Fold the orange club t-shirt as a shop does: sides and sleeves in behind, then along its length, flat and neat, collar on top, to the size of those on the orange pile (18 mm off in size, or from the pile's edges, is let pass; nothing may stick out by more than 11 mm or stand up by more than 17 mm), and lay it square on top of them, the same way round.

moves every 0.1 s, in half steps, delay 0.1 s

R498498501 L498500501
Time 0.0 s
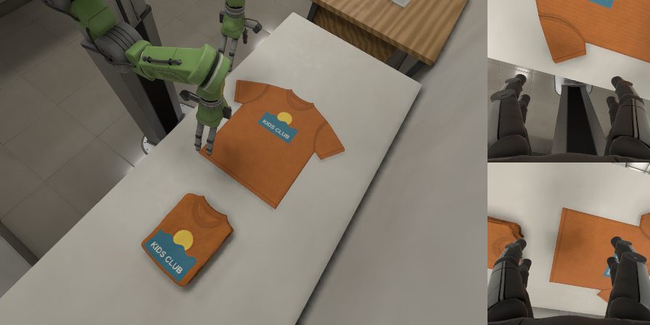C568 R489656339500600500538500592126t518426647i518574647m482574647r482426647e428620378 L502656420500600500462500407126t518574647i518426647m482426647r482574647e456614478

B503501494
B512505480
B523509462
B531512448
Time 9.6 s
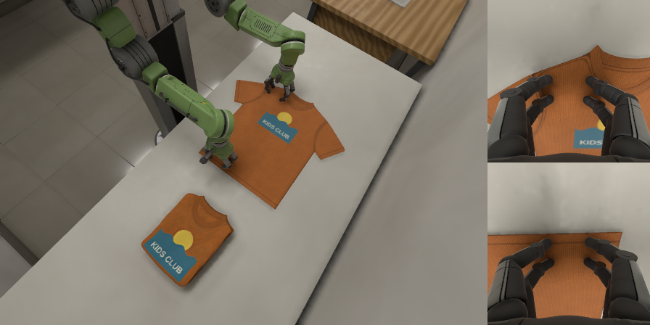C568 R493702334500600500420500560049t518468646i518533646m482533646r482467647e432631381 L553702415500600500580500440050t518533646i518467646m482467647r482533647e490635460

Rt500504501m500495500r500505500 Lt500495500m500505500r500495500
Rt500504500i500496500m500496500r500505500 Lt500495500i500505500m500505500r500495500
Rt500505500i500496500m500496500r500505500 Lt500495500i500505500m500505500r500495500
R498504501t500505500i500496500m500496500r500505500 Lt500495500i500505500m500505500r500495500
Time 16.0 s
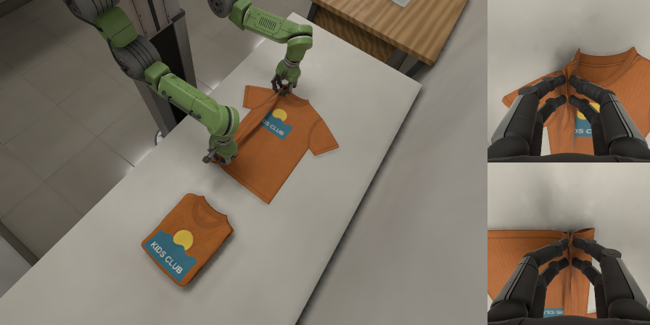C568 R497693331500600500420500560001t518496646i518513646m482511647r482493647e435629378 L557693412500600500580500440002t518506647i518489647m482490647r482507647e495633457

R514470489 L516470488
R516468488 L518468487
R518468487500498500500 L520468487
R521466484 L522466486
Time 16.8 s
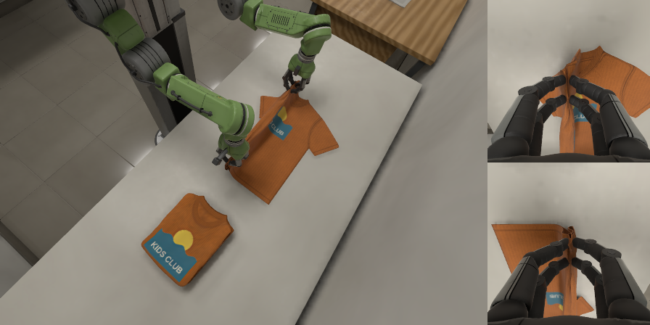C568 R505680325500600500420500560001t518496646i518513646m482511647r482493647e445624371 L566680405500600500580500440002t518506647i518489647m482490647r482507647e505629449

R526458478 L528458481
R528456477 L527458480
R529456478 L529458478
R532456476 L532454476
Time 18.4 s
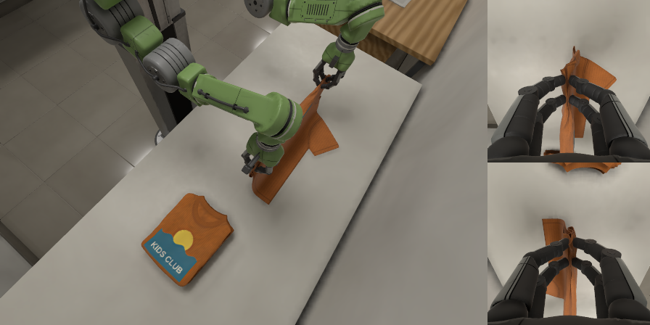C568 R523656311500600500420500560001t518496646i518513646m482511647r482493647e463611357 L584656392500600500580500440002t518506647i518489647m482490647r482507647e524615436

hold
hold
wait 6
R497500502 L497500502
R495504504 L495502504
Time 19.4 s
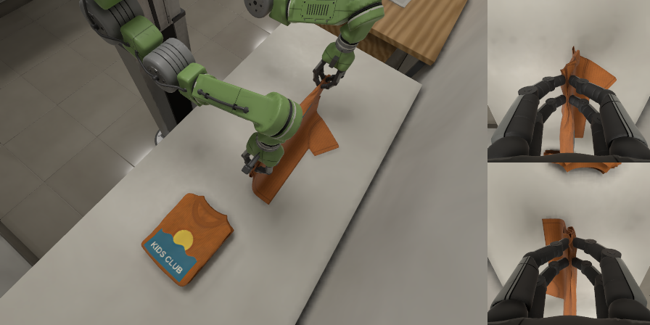C568 R523656311500600500420500560001t518496646i518513646m482511647r482493647e463611357 L584656392500600500580500440002t518506647i518489647m482490647r482507647e523615436

R492506506 L494504505
R490508507497500500500 L490506507
R489508508 L489508508499500498500
R487510510499500498500 L487512510498500497500
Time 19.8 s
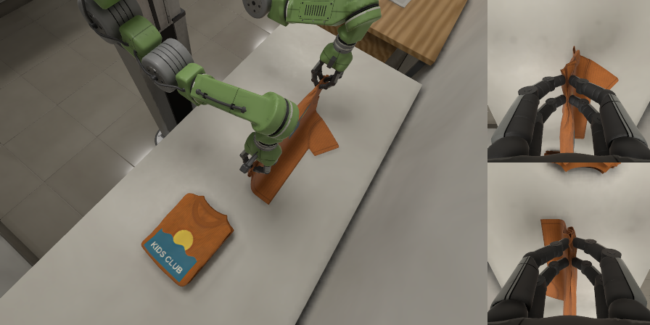C568 R522658312500600499420501560001t518496646i518513646m482511647r482493647e461613358 L582658393500600500580500440002t518506647i518489647m482490647r482507647e522616437

R483514510498500497500 L485516514
R481518512498500497500 L484516515498500497500
R481520514498500497500 L482518513496500495500
R481520514496500495500 L481520514496500495500
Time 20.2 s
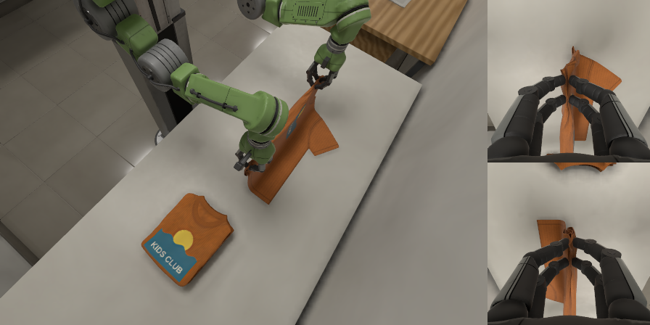C568 R518661315503600497420504559001t518496646i518513646m482511647r482493647e456616362 L579661395503600498580496441002t518506647i518489647m482490647r482507647e517620440

R481522514496500495500 L479522516498502497500
R478522514496500495500 L479522516496502495500
R478522514496500495500 L479522516496500495500
R479524516496500495500 L478524517496500495500
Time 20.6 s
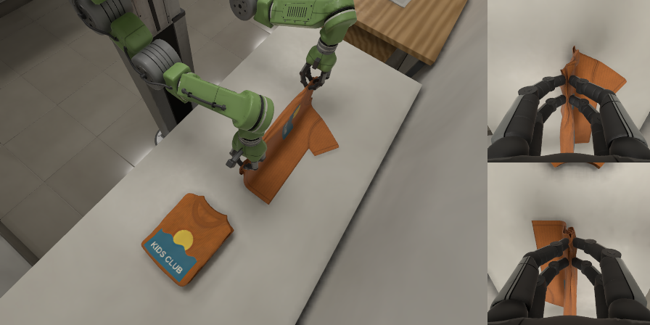C568 R514666317506600495420508559001t518496646i518513646m482511647r482493647e450621366 L575666398506600496580492440002t518506647i518489647m482490647r482507647e511625445

R478524517496500495500 L478524517496500495500
R478524517496500495500 L478524517496500495500
R478524517496500495500 L479524518496500495500
R475526516496500495500i500462477 L476524518495500494500
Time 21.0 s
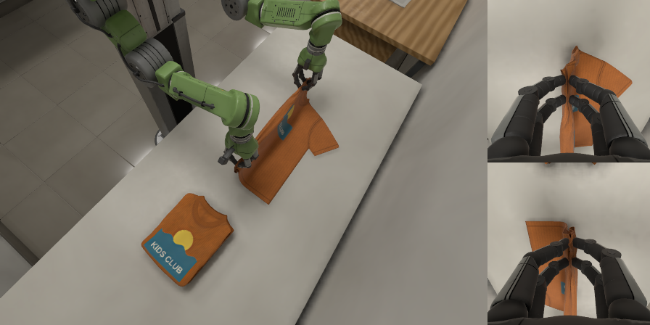C568 R510672321510599492420512559001t518496646i518513646m482510647r482493647e444625371 L571672402509599493579488440001t518506647i518489647m482490647r482507647e504629450

R476524518495500494500 L476524518495500494500
R476524518495500494500 L476524518495500494500
R476524518495500494500 L476524518496500495500
R475526516495500494500 L476526518496500495500
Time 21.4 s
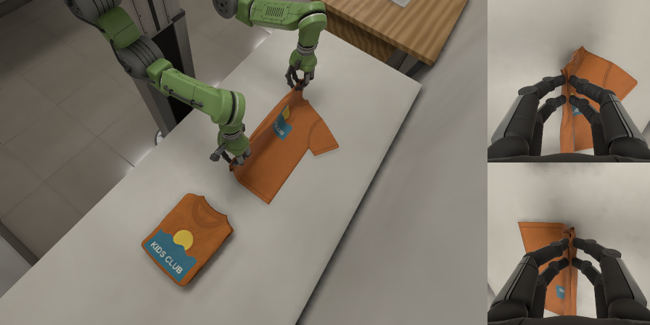C568 R505677324514598489421518559001t518496646i518512646m482510647r482493647e436627377 L566677405514599490579483441001t518506647i518489647m482490647r482507647e496632456

R475526516495500494500 L476524518495500494500
R476524518495500494500 L474526519495500494500
R474524519495500494500 L474524519495500494500
R474524519495500494500 L477524520495500494500
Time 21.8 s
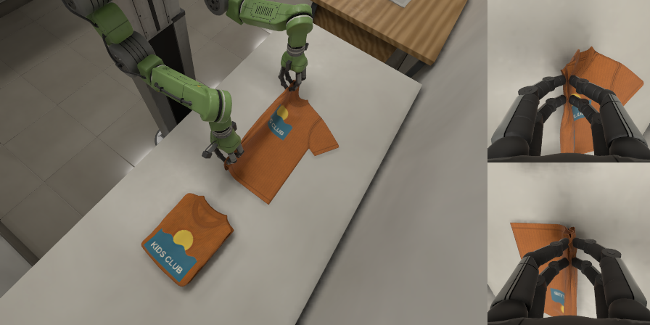C568 R501683328518597486422523558001t518496646i518512646m482510647r482493647e428629383 L561683409518597487578478441001t518506647i518489647m482490647r482507647e488633462

R476524518495500494500 L477524520495500494500
R476524518495502494500 L474524519495500494500
R474524519495500494500 L474524519494500492500
R473524518495500494500 L476524518494500492500
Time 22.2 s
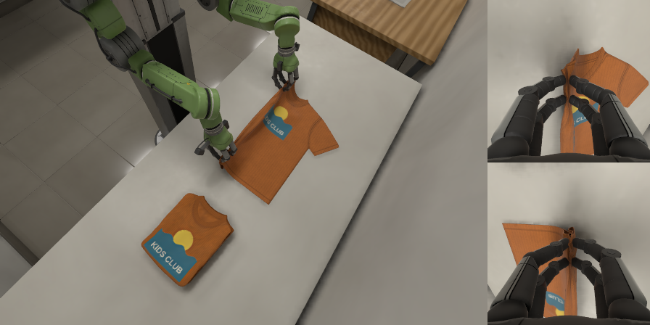C568 R496688331523596482423529557001t518496646i518512646m482510647r482493647e420629389 L556688412523596483577472442001t518506647i518489647m482490647r482507647e479633468

R475522516495500494500 L476522518495500494500
R476522518495500494500 L474522519495500494500
R476522518494500492500 L476522518494500492500
R476522518494500492500 L478520517494500492500
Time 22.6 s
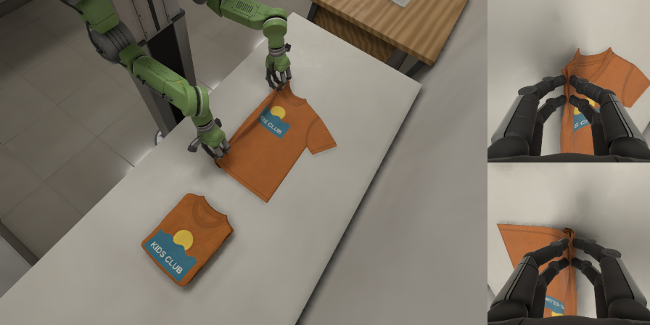C568 R491693335527594479425534556001t518496646i518512646m482510647r482493647e413629395 L551693416527594479575466444001t518506647i518489646m482490647r482507647e471632473

R476522518494500492500 L476520518495500494500
R476520515495500494500 L476520518495500494500
R476518515495500494500 L478520517494500492500
R479516516494500492500 L480516517494500492500
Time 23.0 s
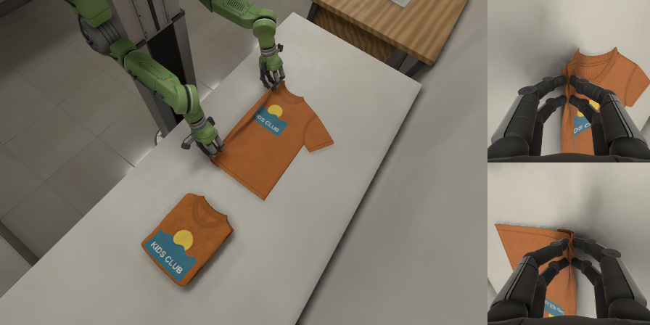C568 R486697338532592476426540555001t518496646i518512646m482510647r482493647e406627400 L547697420532592476573460445001t518506647i518489646m482490647r482507647e464630478

R481514514495500494500 L481514514495500494500
R484512512496500495500 L484512512496500495500
R486510508496500495500 L487510510496500495500
R490508507496500495500 L490508507496500495500
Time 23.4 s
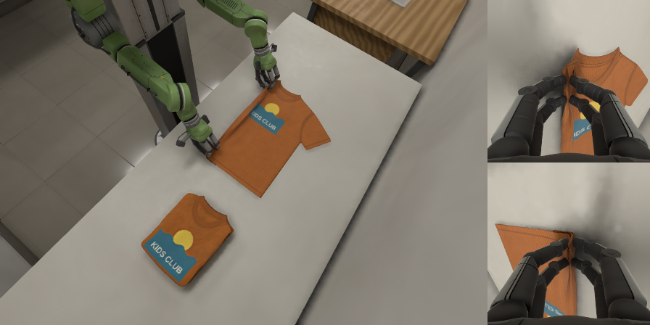C568 R483700341536589473428545553000t518496646i518512646m482510647r482493647e402625404 L543699422536589473572455446001t518507647i518489646m482490647r482507647e459627481

R492508506498500497500 L492508506
R494506505e495496504 L495504504499500498500e489506506
L497502502e492508503
hold
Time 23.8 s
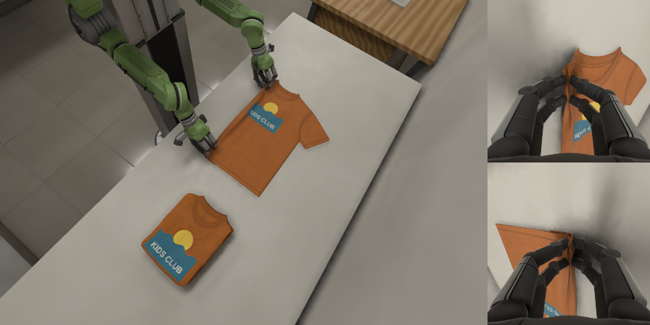C568 R481701342537589472429546553001t518496646i518512646m482510647r482493647e400624405 L542701423537589472571454447001t518507647i518489646m482490647r482507647e457628482

hold
hold
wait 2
R502502499e498508501 L503502500e500498500
hold
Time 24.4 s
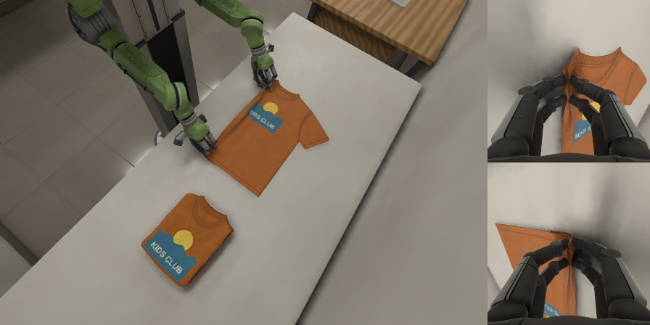C568 R481701342537589472429546553001t518496646i518512646m482510647r482493647e400624406 L542701423537589472571454447001t518507647i518489646m482490647r482507647e457628482

R502500499499500498500 L502500499
hold
hold
Ri500463478m500463476r500537474 L502498499t500473483i500538476m500537476r500463474
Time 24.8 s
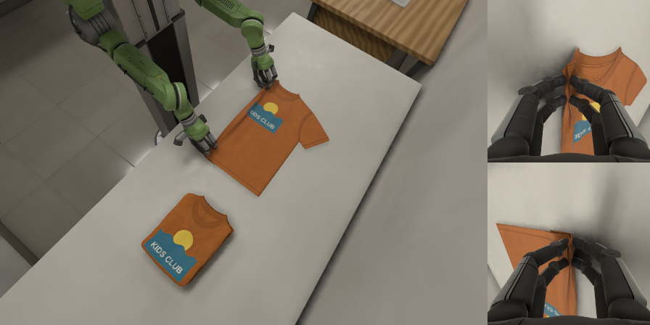C568 R481701342538588471429547553001t518496646i518512646m482510647r482493647e400625406 L542701423537589472571454447001t518507647i518489646m482490646r482507647e457628482

R500498497t500516489i500473485m500473484r500527483 Lt500482489i500528484m500527484r500473483
R500496497t500498497i500493496m500494495r500504495 L500496500t500500497i500507496m500506496r500496495
R502494499t500485500i500508500m500510499r500487499 L500494500t500513499i500490500m500490500r500512499
R500494500t501483501i500512501m500513500r500484500e496506501 L501494502t500514500i500487501m500486501r500515500e500498500
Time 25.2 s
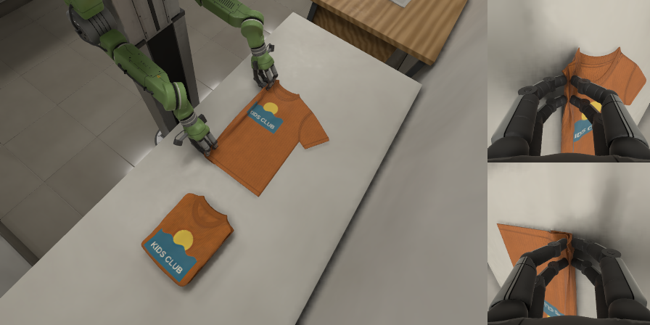C568 R481700342538588471429547553005t518490645i518511645m482512645r482490645e400625406 L542700423537589472571454447007t518512646i518489645m482489645r482511646e457627482

R498496501t501485501i500514502m500514501r500484501e497508502 L498494501t500514500i500485501m500485501r500515500
R495498504t500495500i500506501m500506501r500493501e497502502 L495496504t500505501i500494501m500493501r500507501
R494496505r500499500e494500505 L494496505m500499500r500501500e496496501
R490498507t500502500i500499500m500499500 L490498507t500498500i500501500
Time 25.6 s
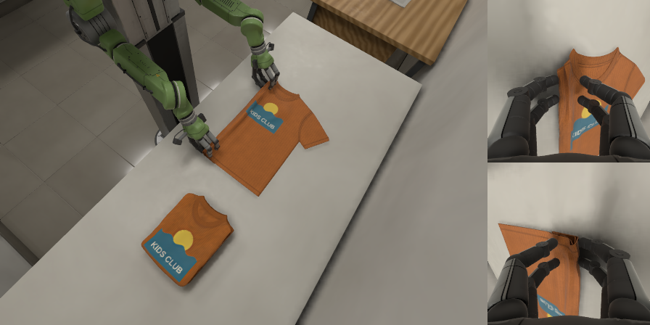C568 R481699342537588471429547553030t518477646i518523646m482523646r482477646e399625407 L541699424537589472571454447031t518523647i518477647m482476647r482523647e456627483

R487498510r500501500 L486500511
R482498513m500499500 L482500513
R479498516 L481500514
R479498516 L479498516
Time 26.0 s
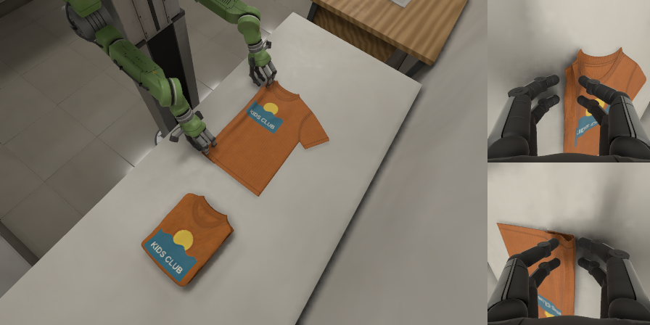C568 R477699345538588471429547553028t519478646i518522646m482522646r482478646e396623409 L538699426537589472571454447029t518522646i518478647m482477647r482522646e452624484

R478494517 L478492514
R479486516 L476486515502500499500
R479484516 L481484514
R489488508 L487490510
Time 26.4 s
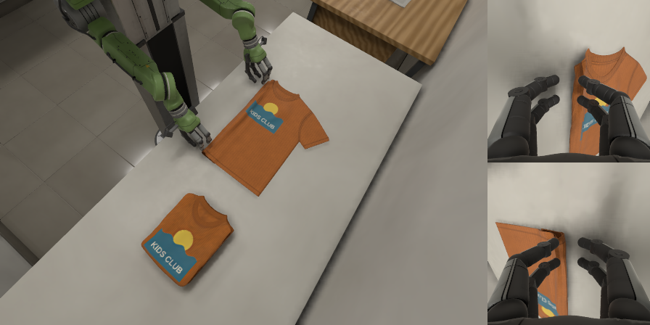C568 R472697349538588471429547553028t519478646i518522646m482522646r482478646e392619413 L533696430538589473571454447029t518522646i518478647m482477647r482522646e448621488

R497496502 Le488518504
Le491522502
Le492522499
L502500499e492522499
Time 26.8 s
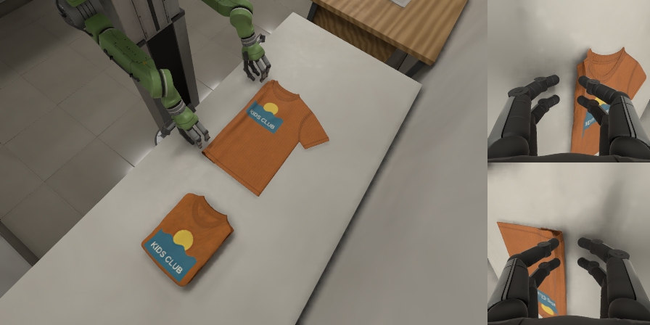C568 R472696349538588471429547553028t519478646i518522646m482522646r482478646e391619414 L532696430537589473571454447029t518522646i518478647m482477647r482522646e448620489

Le492522499
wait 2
R502496499t500496500i500503500m500503500r500497500 L502496499501500502500t500503500i500497500m500497500r500503500
R503492498501500502500t500491500i500509500m500509500r500491500 L503492498502500503500t500509500i500492500m500492500r500508500
R505486496504500505500t500490500i500511500m500510500r500490500e504512495 L505488496504500505500t500510500i500490500m500490500r500510500
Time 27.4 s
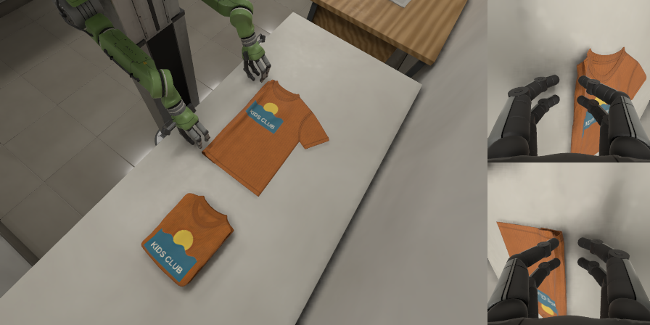C568 R472695349537588471429547553032t519476646i518523646m482524646r482476646e392619414 L532695430537589473571454446032t518524646i518476647m482476647r482524646e448620488

R508482494505500506500i500508500e507516492 L508484494504500505500
R513478490505500506500e513522488 L513480490505500506500e508504497
R518476487506500508500e520526480 L519476486506500508500t500501500
R526478481507500510500e532536469 L526478481507500510500
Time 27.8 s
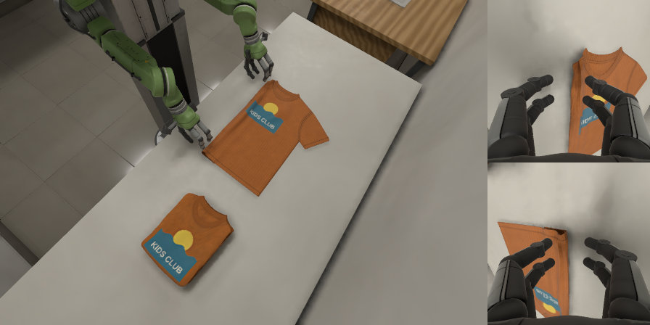C568 R474691348534590474427543554049t519467646i518533646m482532646r482468646e394623411 L534692429533591476573459445049t518532646i518467647m482467647r482533646e452622486

R535478476507500510500 L534478475507500510500
R541480471507498510500e526518475 L538480471507500510500e556552465
R543482467507498510500e558534451 L543482467507500510500e534536479
R546484465508500511500e540528470 L548484464507500510500e571540454
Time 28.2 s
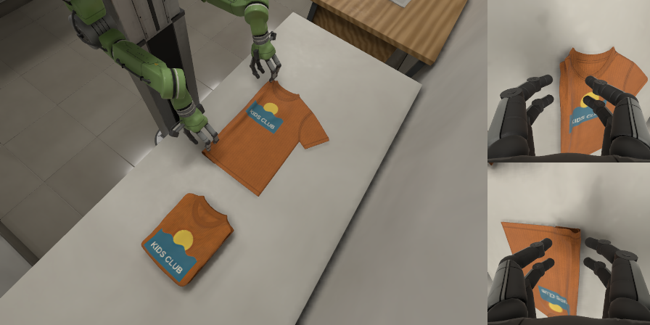C568 R480687343528594479425535555049t519467646i518533646m482533646r482467646e404630402 L541687423528594480575466443050t518533646i518467647m482467647r482533646e463630480

R552486463507502510500e573536440 L549488463508500511500e546526468
R554492462508500511500e542524463 L554490459507500510500e579532445
R557494459507500510500e579528438 L554496459508500511500e549520465
R554500459508500511500e548518464 L555498456507500510500e581520441
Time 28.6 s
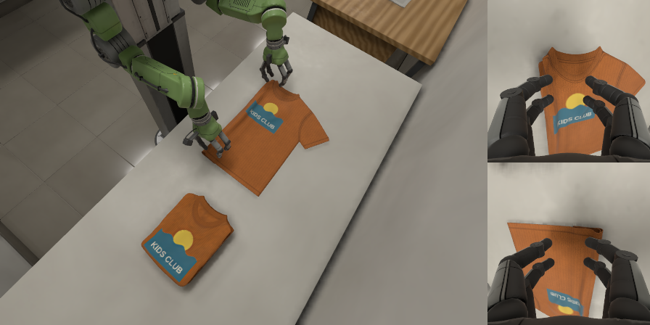C568 R491685335522596484423527557050t519467646i518533646m482533646r482467646e419636390 L552685416521597485577474442050t518533646i518467647m482467647r482533646e479636468

R557500459507500510500e578512441 L551502459508500511500
R552506463508500511500e577508442 L553504460507500510500
R552508463507500510500e573504445 L549510463506500508500
R546512465507500510500e565498451 L548512464506500508500
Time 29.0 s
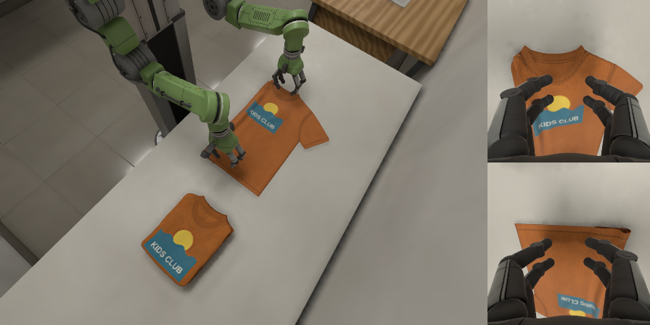C568 R503686327514598489421518559050t519467646i518533646m482533646r482467646e435637378 L563686407514599490579483441050t518533646i518467647m482467647r482533646e495638457

R543516467506500508500 L543518467506500508500
R540522470506500508500 L538522471506500508500
R535526473506500508500 L535526473506500508500
R529528478506500508500 L530528477506500508500
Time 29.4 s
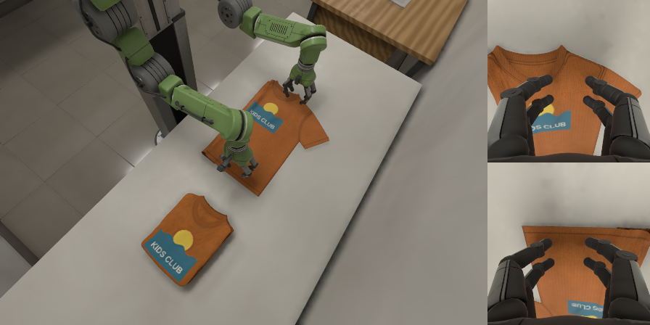C568 R512690320507600495420509559050t519467646i518533646m482533646r482467646e447636369 L572691400507600495580491440050t518533646i518467647m482467647r482533646e507637448

R524530485505500506500 L522530483506500508500
R516528491505500506500 L514528489505500506500
R508524494504500505500 L508524494502500503500
R503520498502500503500 L503520498501500502500
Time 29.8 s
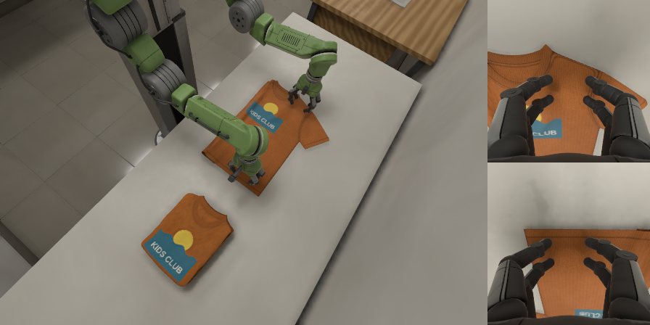C568 R517697317501600499420502560050t519467646i518533646m482533646r482467646e454635364 L577697397501600500580499440050t518533646i518467647m482467647r482533646e514636443

R502514499501500502500 L500514500501500502500
R500508500 L500506500
hold
hold
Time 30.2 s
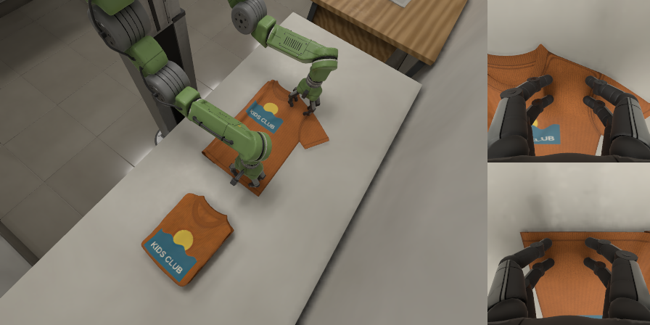C568 R517700316500600500420500560050t519467646i518533646m482533646r482467646e455635363 L577700396500600501580500440050t518533646i518467647m482467647r482533646e515635442

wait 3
R497496502 L497498502
hold
hold
R498498501
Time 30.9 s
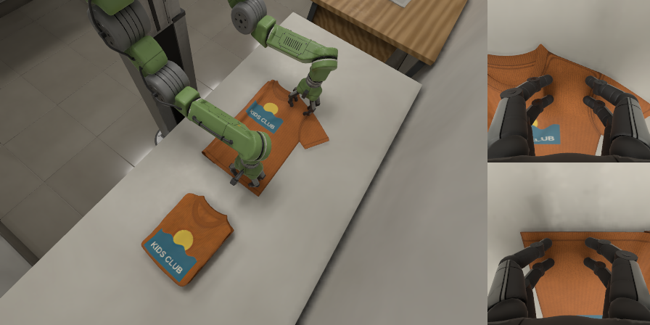C568 R517699316500600500420500560050t519467646i518533646m482533646r482467646e455635363 L577700396500600500580500440050t518533646i518467647m482467647r482533646e514636442

L498498501
hold
R497502502 L497500502
R495504504 L495502504
R494506505 L494504505
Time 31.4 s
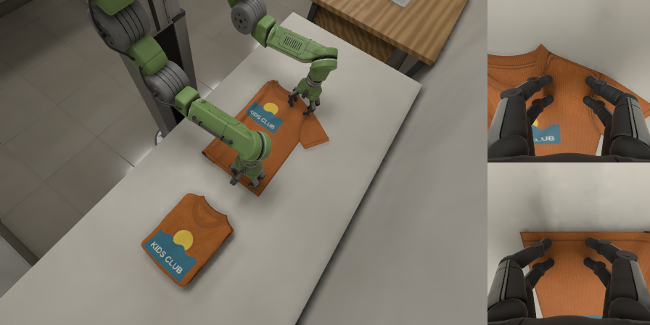C568 R517700317500600500420500560050t519467646i518533646m482533646r482467646e455635363 L577700397500600500580500440050t518533646i518467647m482467647r482533646e514636442

R494506505 L494504505498500501500
R492506506 L494504505
R494504505501502502500 L495504504
L495502504
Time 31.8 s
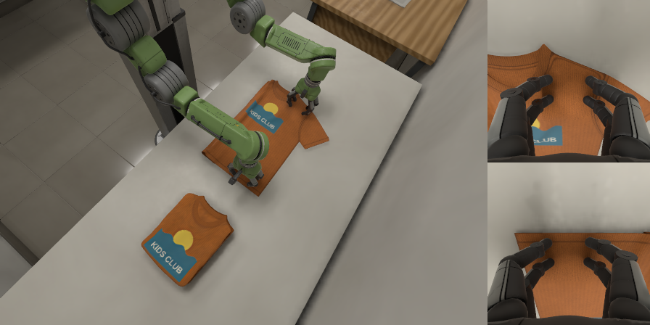C568 R515701318500600500420500560050t519467646i518533646m482533646r482467646e454635364 L576701397500600500580500440050t518533646i518467647m482467647r482533646e513636443

R498500501500500500500
hold
hold
hold
R498500501 L498502501
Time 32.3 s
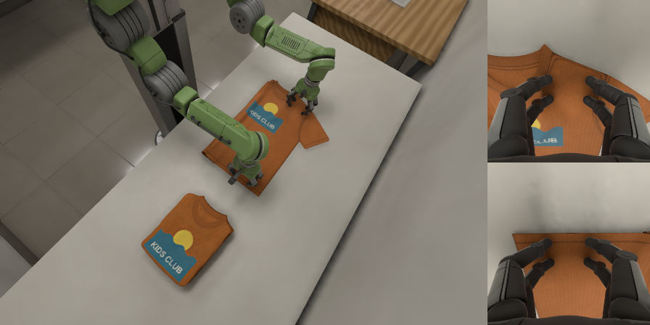C568 R515701318500600500420500560050t519467646i518533646m482533646r482467646e454635364 L575701398500600500580500440050t518533646i518467647m482467647r482533646e513636443

R498504501 L498506501
R500506500 L500508500
R500506500 L501508502
R498506501 L500508503
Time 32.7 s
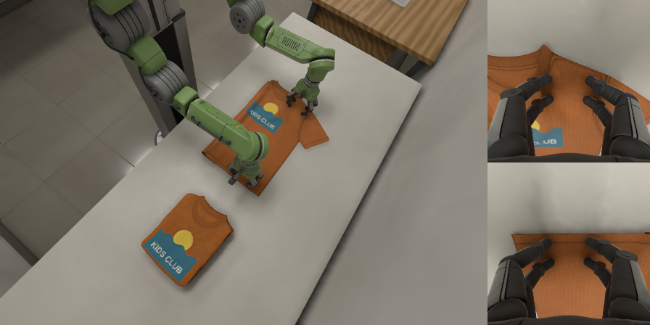C568 R516702317500600500420500560050t519467646i518533646m482533646r482468646e454635364 L575702397500600500580500440050t518533646i518467646m482467647r482532646e513636443

hold
R498506501
Lt500501500
Ri500500501r500499501
Rt499499501 Lr500501501
Rm500501501 Lm500501500r500502501
hold
Rt500503500i500497500m500498500r500502500 Lt500498500i500503500m500503500r500498500
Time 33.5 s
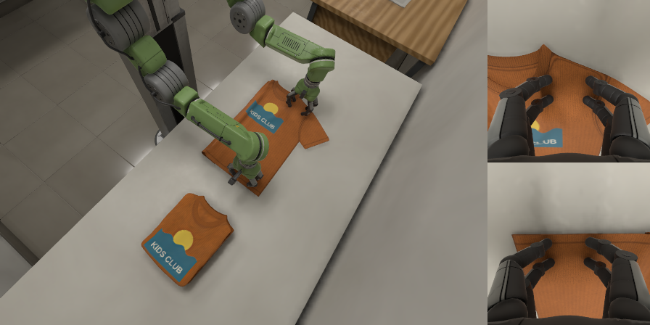C568 R516702317500600500420500560050t518467647i518533647m482533647r482468647e454635363 L576702397500600500580500440050t518533646i518467646m482467646r482532646e514636443

R495508504t501506500i500495500m500495500r500505500 L495506504t500496500i500505500m500505500r500495500
R494506505i500495500r500505500 L494506505t500495500
R492506506t500506500i500495500m500495500r500505500 L494508505t500495500i500504500m500505500r500495500
R492506506t500506500i500495500m500495500r500505500 L494506505t500495500i500504500m500505500r500495500
R492506506t500506500i500495500m500495500r500505500 L492506506t500496500i500504500
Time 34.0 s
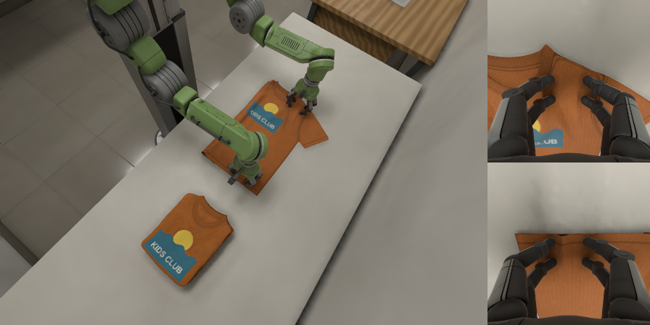C568 R515702318500600500420500560038t518474647i518529647m482528647r482473647e453636364 L575702398500600500580500440041t518527646i518471646m482471646r482528646e513636444

R494506505t500506500i500495500m500495500r500505500 L493506508t500496500i500504500m500504500r500496500
R494506505t500506500i500495500m500495500r500505500 L495506506t500496500i500504500m500504500r500496500
R494504505t500506500i500495500m500495500r500505500 L494506505t500496500i500504500m500504500r500496500
R492504506t500506500i500495500m500495500r500505500 L492506506t500496500m500504500r500496500
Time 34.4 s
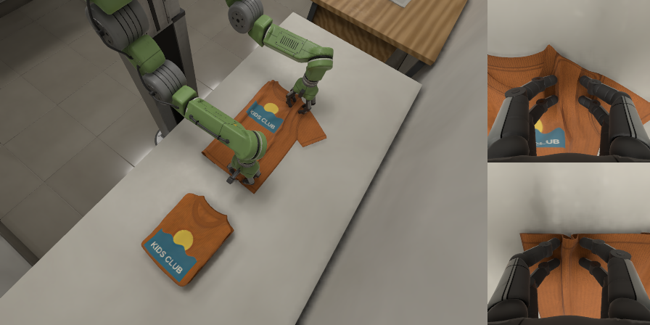C568 R514702318500600500420500560025t518482647i518523646m482523646r482479646e453636365 L574702398500600500580500440031t518522646i518476646m482476646r482523646e512637444

R492506506t500505500i500496500m500495500r500505500 L492506506t500496501i500503501m500504501r500496501
R492506506t500505500i500496500m500495500r500505500 L492504506t500496501i500503501m500504501r500496501
Rt500505500i500496500m500496500r500504500 L492506506t500495500i500503500m500504500r500496500
R494504505t500505500i500496500m500496500r500505500 L492506506t500494500i500504500m500505500r500495500
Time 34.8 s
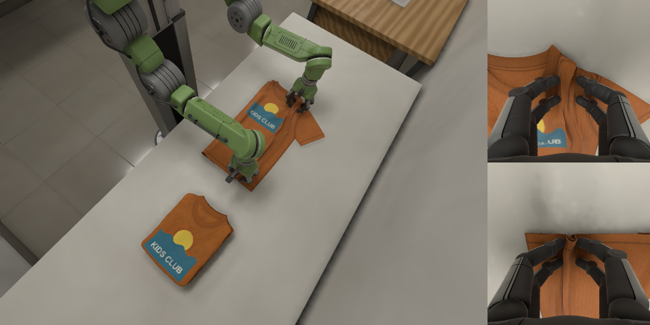C568 R513702319500600500420500560013t519489647i518518646m482517646r482484646e452636366 L573702399500600499580500440022t518517647i518480646m482481647r482519647e511637445

R492504506t500505500i500496500m500496500 L492506506t500494500i500504500m500505500r500495500
R492506506t500505500i500496500m500496500r500504500 L492506506t500495500i500504501m500505500r500495500
R494506505t500505500i500496500m500496500r500504500 L492506506t500494500i500504501m500505500r500495500
R494506505t500505500i500496500m500496500r500504500 L492506506t500495500i500504500m500505500r500495500
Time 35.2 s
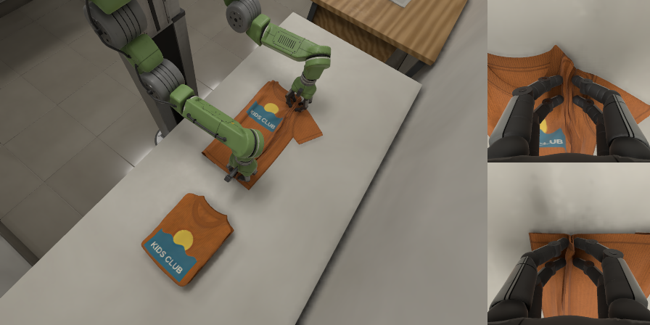C568 R512702320500600500420500560003t518494647i518514646m482513646r482489646e451636366 L572702400500600500580500440010t518510647i518485646m482485647r482513647e510637446

R492506506t500503500i500495500m500496500r500504500 L494508505t500495500i500505500m500505500r500495500
Rt500500499m500495500r500505500 Lt500494500i500505500m500505500r500495500
Ri500494500m500495500r500505500 L495506504t500499500i500506500m500506500r500494500
Ri500493500m500494500r500506500 Li500502499m500507499r500494499
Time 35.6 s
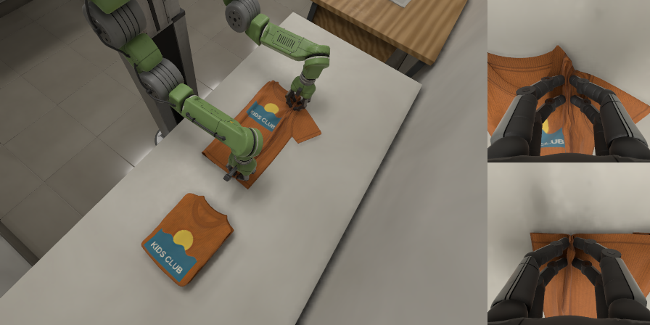C568 R512702320500600500420500560002t518494647i518513647m482510647r482491647e450637367 L572702400500600500580499440004t518507648i518487647m482488647r482510647e510637446

R497506502i500499499m500493499r500502499 Lm500508499r500493499
Ri500496498m500496498r500504498 Lt500491496i500510496m500510495r500490495
Rt500513494i500482492m500482491r500519491 Lt500481491i500524489m500524487r500476487
Rt500522488i500469483m500470482r500532481 Lt500473484i500536478m500536476r500464476
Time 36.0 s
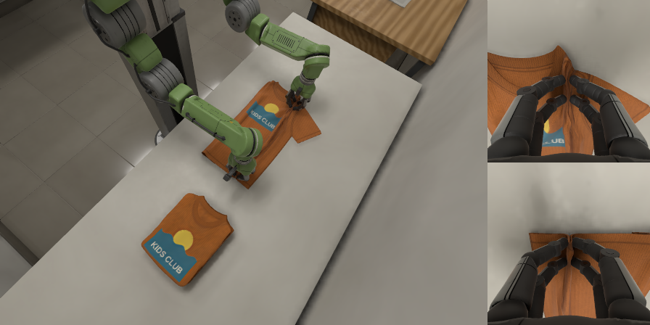C568 R512702320500600500420500560001t518493647i518511647m482509647r482491647e450637367 L572702400500600499580500440002t518506647i518488647m482490647r482508647e510637446

Rt500528482i500461474m500461473r500540472 Lt500472482i500539475m500539474r500462473
Lm500538474
Rt500527483 Lr500462474
Ri500461475r500539473
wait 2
R495502504 L496504505
R492498503 L495500506
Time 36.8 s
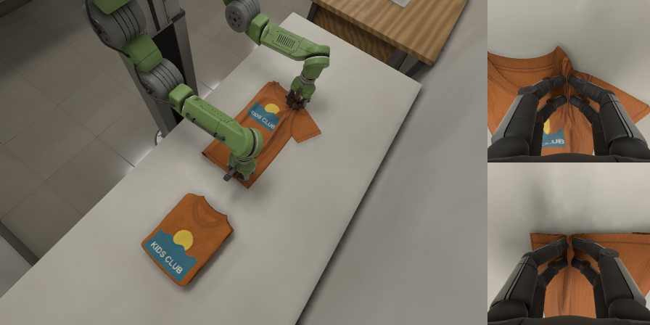C568 R512702320500600500420500560000t518494647i518511647m482509647r482492647e450637367 L572702400500600500580500440001t518506647i518489646m482491647r482508647e509637446

R491492504 L490494507
R490486507 L489488508
R489482508 L489480508
R487476510 L490476510
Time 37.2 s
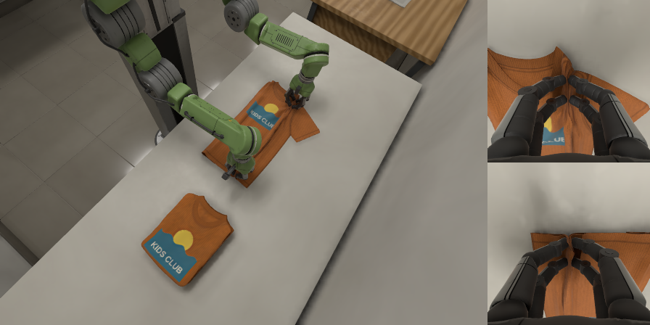C568 R510700322500600500420500560000t518494647i518511647m482509647r482492647e448637368 L570700401500600500580500440001t518506647i518489646m482491647r482508647e508638447

R486474511 L487474512
R486470511 L486470511
R484470512 L482468513
R481468512 L482468513
